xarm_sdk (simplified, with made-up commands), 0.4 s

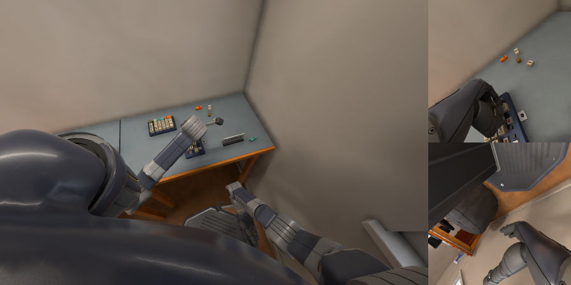R 108 -149 656, -73 -62 27, -19 -19 -96, 96, tips 15 -12 123, 21 106 124, 4 106 125, -13 107 122, -28 104 102. L 445 247 836, 0 0 -100, -76 -65 0, 0, tips 17 -39 106, 19 -52 108, 7 -43 74, -9 -40 66, -21 -39 60. Base. Camera 96 24 1438, 49 18 -86, 34 -94 0
right.set_servo_cartesian([107.8, -148.9, 656.2, -74.4, 1.3, 130.8])
right.set_gripper_position(850)
right.move_thumb(15.0, -12.0, 123.1)
right.move_index(21.1, 105.7, 124.2)
right.move_middle(4.0, 106.3, 125.3)
right.move_ring(-12.5, 106.7, 121.6)
right.move_little(-28.1, 104.4, 102.2)
left.set_servo_cartesian([445.4, 247.1, 836.2, -179.8, 0.1, -49.5])
left.set_gripper_position(0)
left.move_thumb(17.2, -38.7, 106.3)
left.move_index(19.0, -52.1, 108.2)
left.move_middle(6.7, -43.4, 74.3)
left.move_ring(-9.5, -40.1, 65.6)
left.move_little(-21.4, -38.9, 59.7)
base.move(0.0, 0.0, 0.0)

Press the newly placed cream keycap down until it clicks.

right.set_servo_cartesian([107.7, -148.8, 656.2, -74.4, 1.3, 130.8])
left.set_servo_cartesian([445.6, 247.3, 834.3, -179.8, 0.1, -49.5])
left.set_gripper_position(5)
left.move_thumb(18.1, -41.5, 105.6)
left.move_index(19.9, -48.5, 106.5)
left.move_middle(6.7, -43.4, 72.3)
left.move_ring(-9.5, -40.1, 63.6)
left.move_little(-21.4, -39.9, 57.7)
base.move(0.0, 0.1, 0.0)
